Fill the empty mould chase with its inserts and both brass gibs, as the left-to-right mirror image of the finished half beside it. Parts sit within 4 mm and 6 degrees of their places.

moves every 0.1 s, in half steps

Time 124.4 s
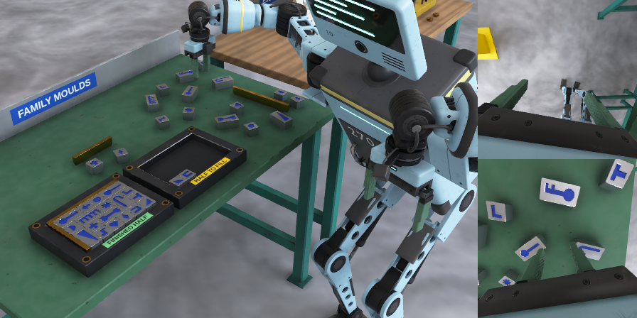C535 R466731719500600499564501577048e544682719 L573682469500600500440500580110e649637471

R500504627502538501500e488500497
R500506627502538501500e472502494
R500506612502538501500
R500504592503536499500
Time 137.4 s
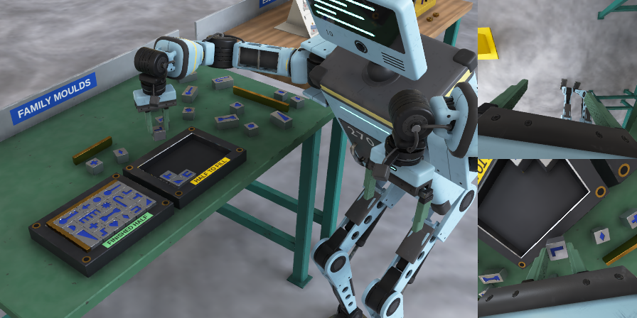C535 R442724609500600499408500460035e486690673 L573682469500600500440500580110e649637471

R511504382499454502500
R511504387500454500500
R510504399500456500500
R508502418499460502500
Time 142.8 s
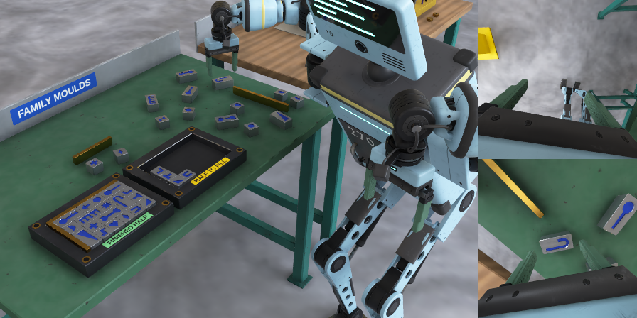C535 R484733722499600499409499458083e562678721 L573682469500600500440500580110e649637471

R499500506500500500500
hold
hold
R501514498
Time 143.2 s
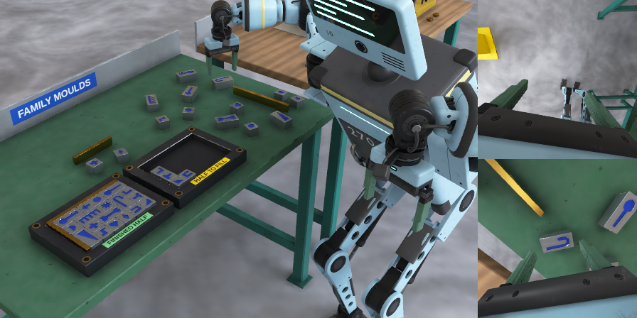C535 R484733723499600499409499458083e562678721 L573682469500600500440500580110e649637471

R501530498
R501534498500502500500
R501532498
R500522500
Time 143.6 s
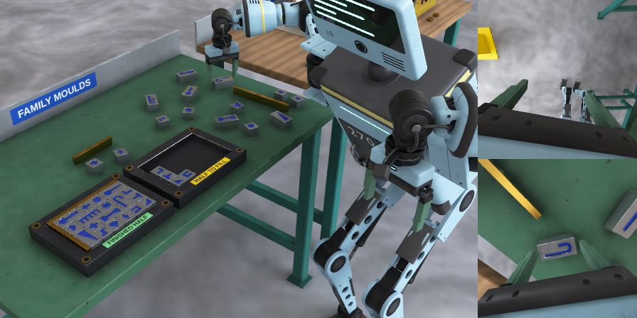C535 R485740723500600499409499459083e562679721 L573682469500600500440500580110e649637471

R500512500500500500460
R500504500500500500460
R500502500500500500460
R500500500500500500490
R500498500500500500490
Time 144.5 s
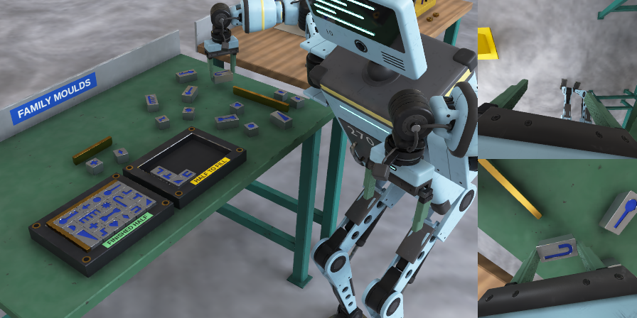C535 R484733721500600499408500462071e562678721 L573682469500600500440500580110e649637471

R484432438499518502500e486486498
R475456399499524502500e466496498
R469476379500526500500
R469488374500526500500
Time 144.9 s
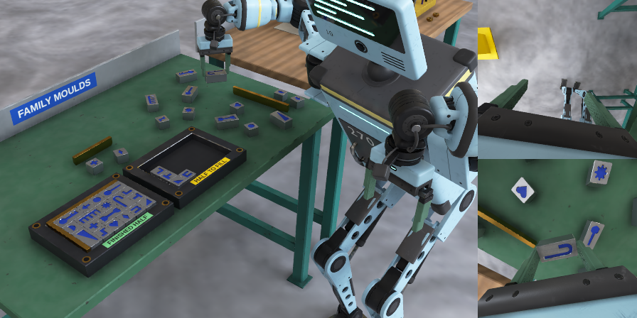C535 R480724703499600499403499477071e555676720 L573682469500600500440500580110e649637471

R469494374500526500500
R469494374500526500500e421506486
R470494372497526501500e412516480
R470494372497526501500e407520473
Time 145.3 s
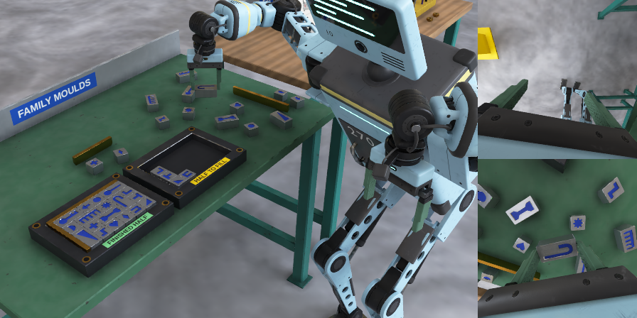C535 R472724672500600499400500499071e538676717 L573682469500600500440500580110e649637471

R469496374500526500500e398522463
R469498374500526500500e394528452
R470498372500526500500
R469498374500526500500
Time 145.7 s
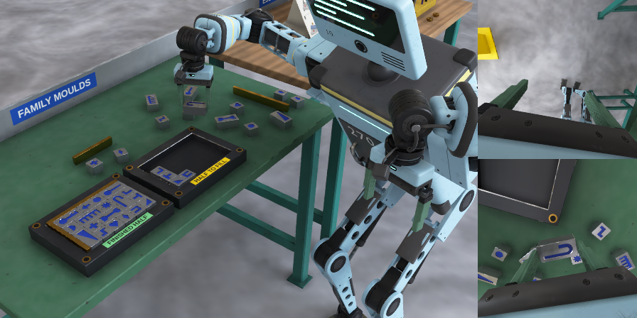C535 R465724644500600500402500518071e514682707 L573682469500600500440500580110e649637471

R471500373499526502500
R471500373499526502500
R471500375500526500500
R471500375500526500500e429524396
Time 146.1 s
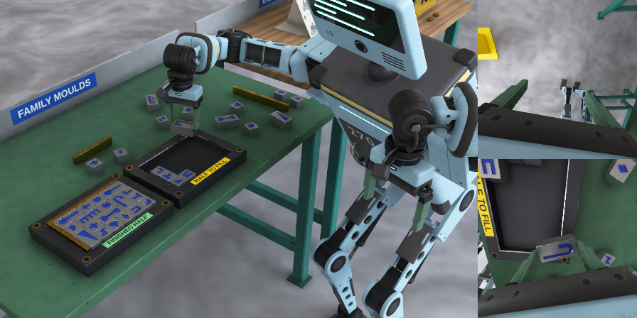C535 R459724620500600500406500535071e493691686 L573682469500600500440500580110e649637471

R471502375499526502500
R471502379499526502500e450504392
R476502397500526500500e465494407
R481498419499524502500e476492426
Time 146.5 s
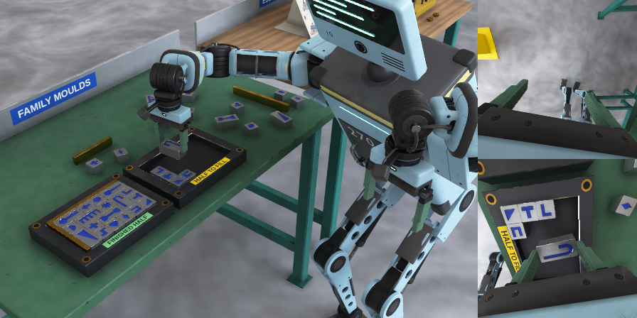C535 R453725592500600500417500555071e482692662 L573682468500600500440500580110e649637471

R487498446499518502500
R491500465500512500500
R494496484
hold
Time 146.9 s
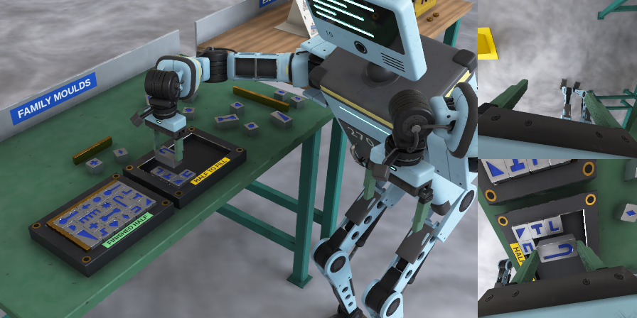C535 R451726585500600500421500562071e480692654 L573682469500600500440500580110e649637471

hold
hold
R502506501498502499500
R502518501
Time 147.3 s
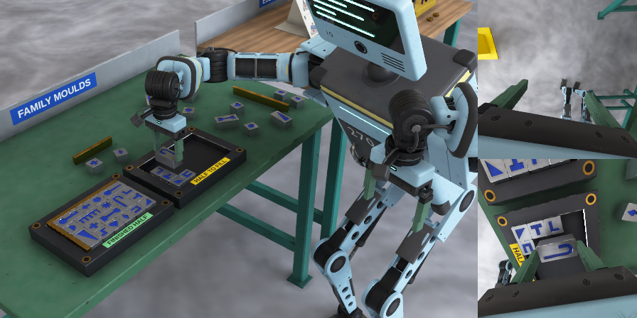C535 R451727585500600499422501562071e480693654 L573682469500600500440500580110e649637471

R501528503
R500534500
R498530499
R499520497499500502500
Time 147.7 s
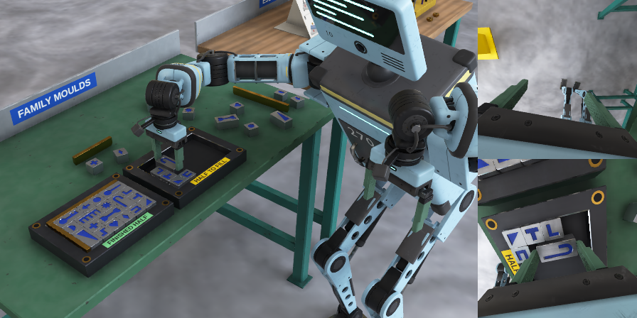C535 R451734585500600499422501562071e480696655 L573682469500600500440500580110e649637471

R497510497
R497504497
hold
R501500498500500500510
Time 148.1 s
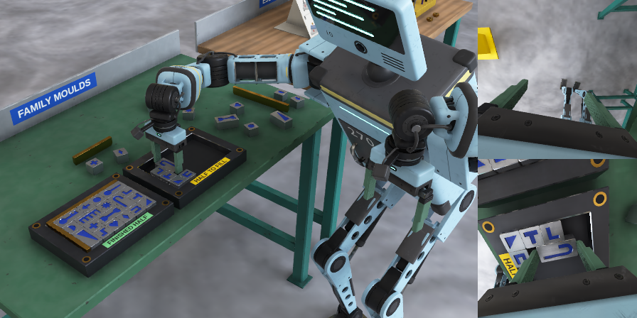C535 R450736584500600499422500562072e480696655 L573682469500600500440500580110e649637471

R501500498500500500507
hold
hold
hold
R501498503496500494500
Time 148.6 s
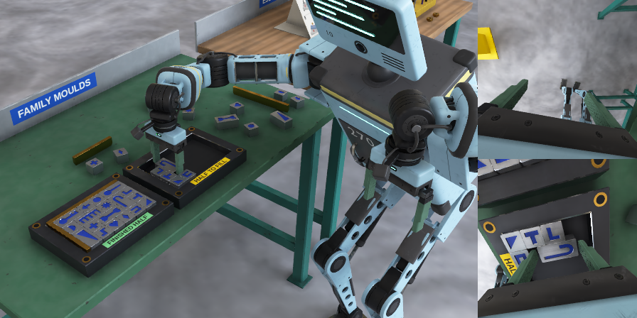C535 R450736584500600499422500562078e480696655 L573682469500600500440500580110e649637471

R501494503490500489500
R499494502490500489500
R503496499493500490500
R514498489496500494500
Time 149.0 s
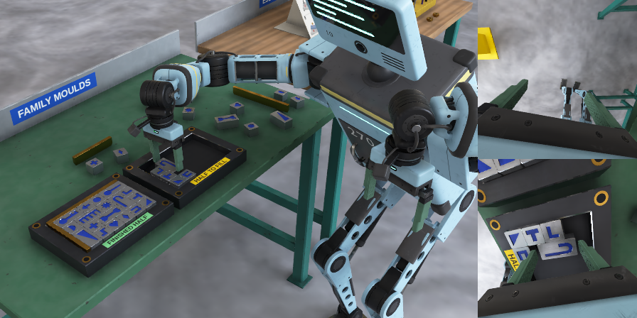C535 R451735584508599493422511562078e481697656 L573682469500600500440500580110e649637471

R520498480
R519498482
R513498486
R504498495
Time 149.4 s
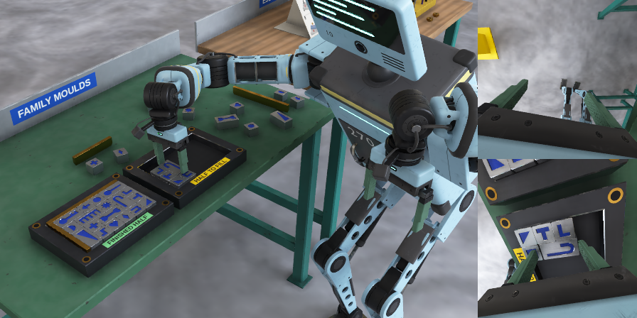C535 R454734581509599492422512562079e480697655 L573682469500600500440500580110e649637471

R497494501
R497486503502500501500
R498480505503502503500
R501476518501508503500
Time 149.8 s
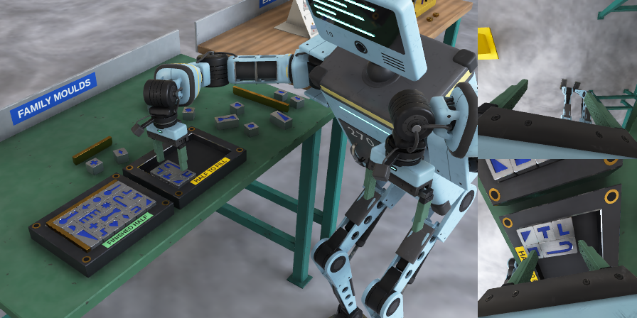C535 R454732581508599493422511562078e480696654 L573682469500600500440500580110e649637471

R500474539502514501506
R502480569503522499500
R502490593503528499500
R502496608503530499500
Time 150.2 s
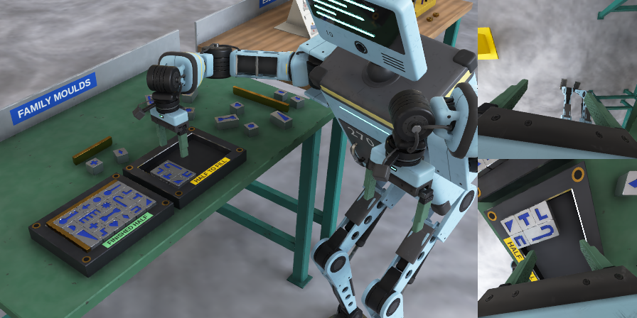C535 R454728596506600494433509574084e483694667 L573682469500600500440500580110e649637471

R503498615503530499500
R504500618503530499500
R504502618502530501500
R502502617502530501500
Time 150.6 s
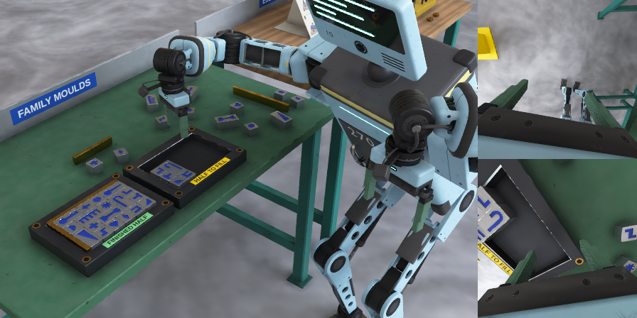C535 R455728618505600494450508586084e495691688 L573682469500600500440500580110e649637471

R502502617503530499500
R504504618504530500500
R503504620504530500500
R503504620503530499500
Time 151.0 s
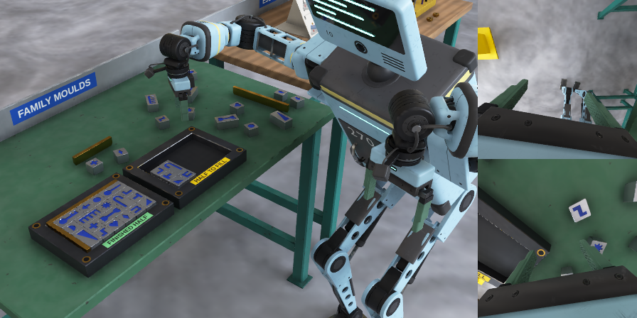C535 R456729648503600495474506596084e510685703 L573682469500600500440500580110e649637471

R501506619504530502500e568476548
R502508617504530502500
R502508617504530502500
R506510619504530500500
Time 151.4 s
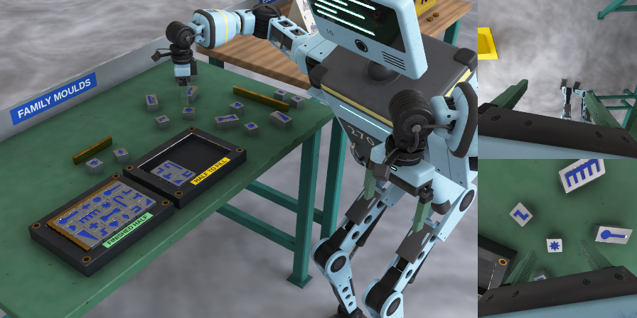C535 R456731674502600496497504600084e524679712 L573682469500600500440500580110e649637471

R505508616504530502500
R502508602504528502500
R502508584504526502500e526498510
R500506559504522502500
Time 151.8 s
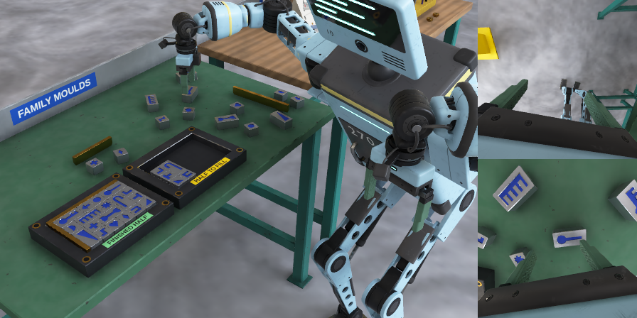C535 R457732694501600498516502599084e532677715 L573682469500600500440500580110e649637471

R501502538502516501500
R501500518
hold
hold
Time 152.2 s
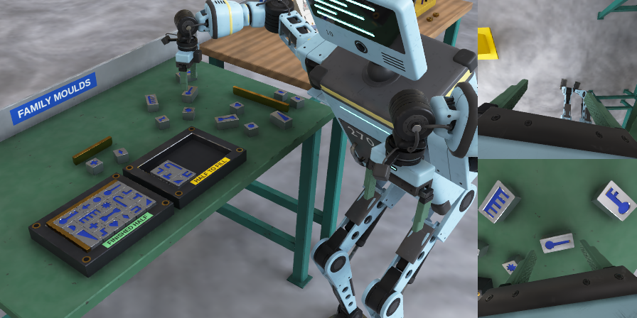C535 R457733701500600499526501597084e533677716 L573682469500600500440500580110e649637471

hold
hold
R500516500
R500530500
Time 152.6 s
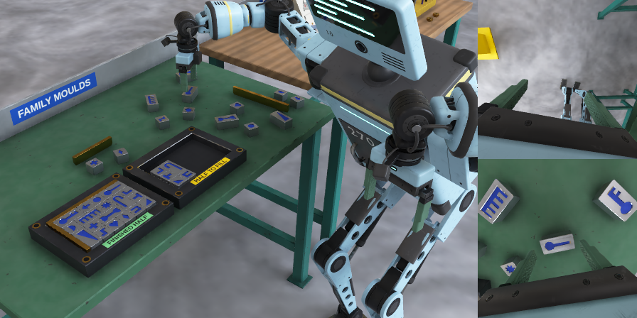C535 R457735701500600499526501597084e533677716 L573682469500600500440500580110e649637471

R500534500
R499532502
R500522500
R500512500499500502460
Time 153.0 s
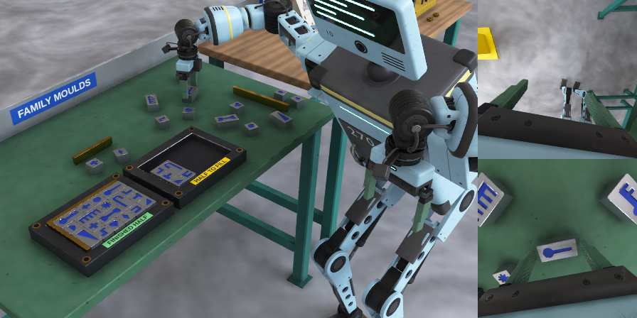C535 R457741701500600499526501597084e533677715 L573682469500600500440500580110e649637471

R500504500500500500460
R500500500500500500460
R500500500502500501490
R500496500502500501490
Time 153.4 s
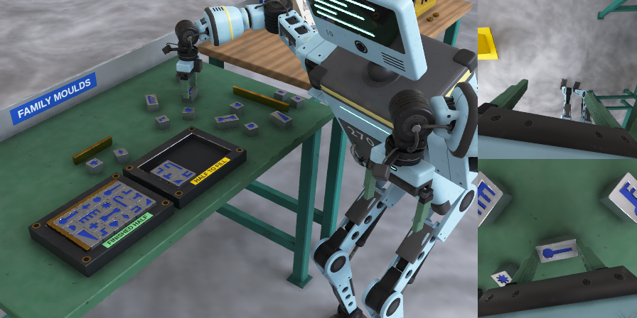C535 R457741701500600499526501597071e533677715 L573682469500600500440500580110e649637471

R500484500500500500490
R498466499500498500500
R499442493500484500500e502502501
R496424479500466500500e498502499
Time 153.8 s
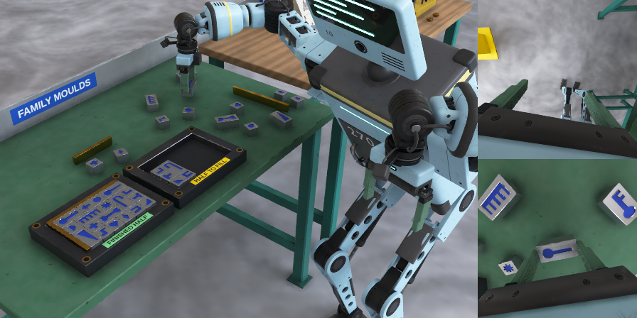C535 R457735701500600499520501598071e533677716 L573682469500600500440500580110e649637471

R490432443500448500500e477506492
R486454408498434499500
R485476388498428499500
R484488385500430500500
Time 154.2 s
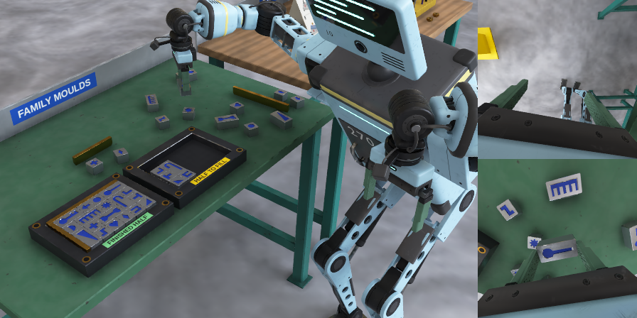C535 R454724683500600499474501597071e526678713 L573682469500600500440500580110e649637471

R484492385500430500500
R484494385498428499500
R484496385497428501500
R484496385499430502500
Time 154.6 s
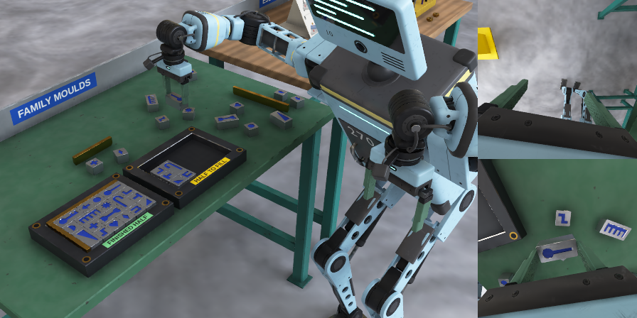C535 R450724658500600499427501569071e511683704 L573682469500600500440500580110e649637471

R484496385500430500500
R484496385500428500500
R484498385500428500500e436520427
R485500388500430500500
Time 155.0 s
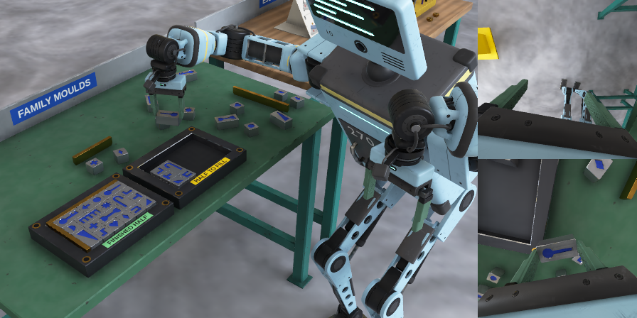C535 R446724630501600500401501513071e496690689 L573682469500600500440500580110e649637471

R485498386499430502500
R485500386499430502500
R483502387500428500500
R484502390500428500500
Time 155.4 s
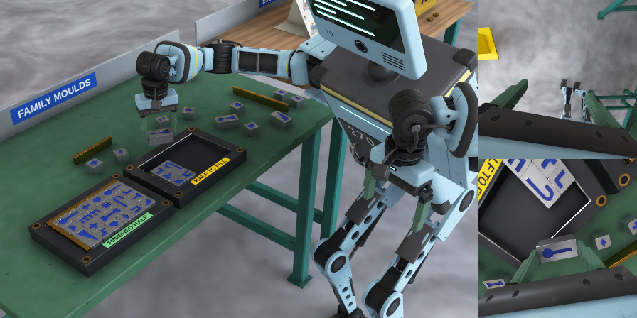C535 R443724608500600500406500466071e484693669 L573682469500600500440500580110e649637471

R487502402499432502500e472490420
R490502419499438502500e482482437
R492498444500450500500e489488451
R496498465500464500500
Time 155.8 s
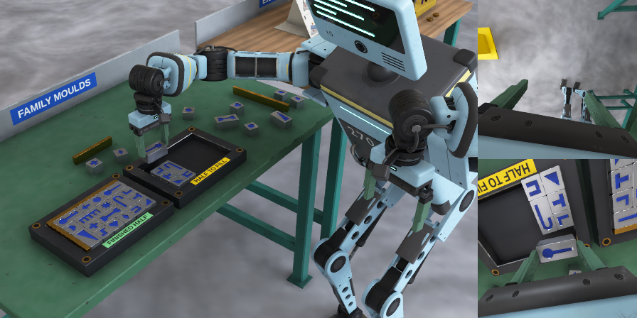C535 R440725589500600500434500425071e480691654 L573682469500600500440500580110e649637471

R498498484500482500500
hold
hold
hold
hold
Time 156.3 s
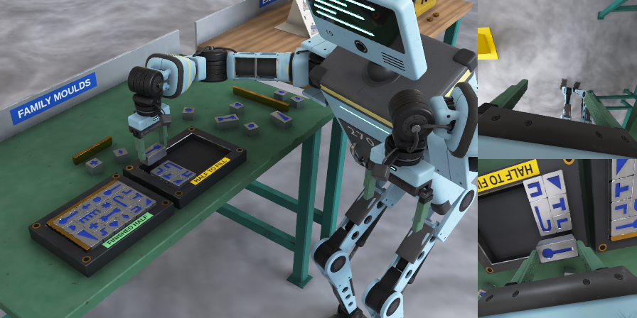C535 R440726588500600500438500422071e479691652 L573682469500600500440500580110e649637471

R502506501
R502518501498498499500
R502530501
R502534501500500500500
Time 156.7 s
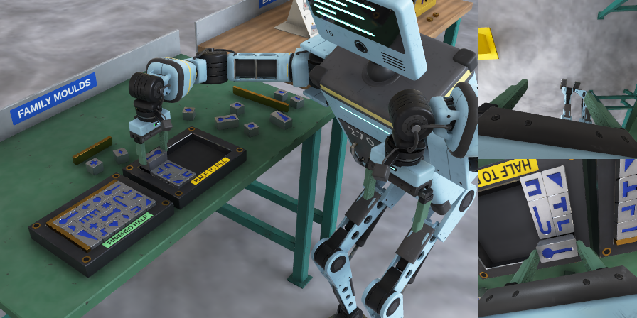C535 R440730588500600499438500421071e480693653 L573682469500600500440500580110e649637471

R501530498
R501520494
R501510492
R501504492
